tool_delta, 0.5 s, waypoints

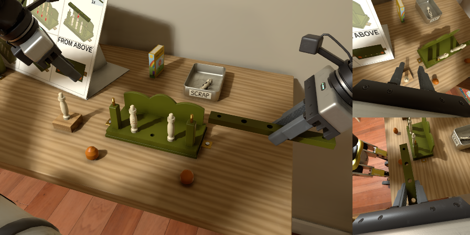R 182 334 378, -55 82 17, 30 0 96, 21. L -224 329 563, 43 84 32, 56 3 -83, 36. Base. Camera 471, 1 63 78, 100 -2 0

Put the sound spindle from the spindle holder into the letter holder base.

R500500500500500500479 L460498507496496502500 B500500500
